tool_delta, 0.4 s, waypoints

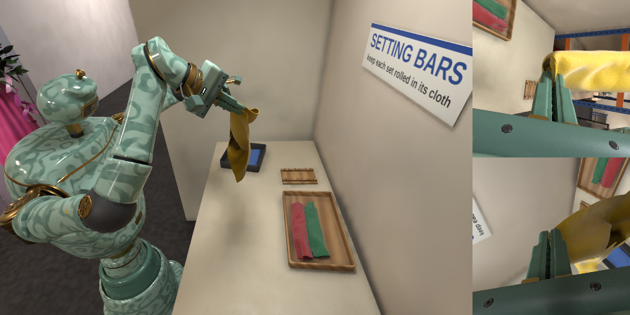R -9 228 539, 73 62 29, -59 79 -19, 2. L -20 341 757, 46 47 -75, -12 -81 -58, 3. Base. Camera 786, -3 57 82, 100 5 0

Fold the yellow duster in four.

R500500500500500500498 L500500500500500500523 B500500500
